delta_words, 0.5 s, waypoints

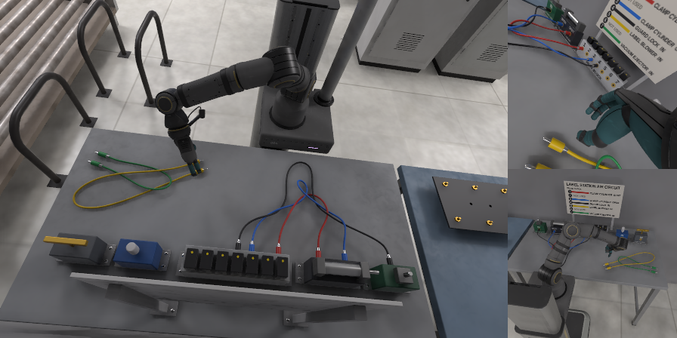R -108 731 445, 13 99 5, 27 1 -96, 30, tips 13 18 104, 20 61 105, 5 61 105. Base. Camera 825, 9 85 52, 99 -11 0

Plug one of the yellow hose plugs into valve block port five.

R left 34 down 29 away 16 tipnear 1 ccw 7 close 1t500500500i501500500m500500500 B500500500
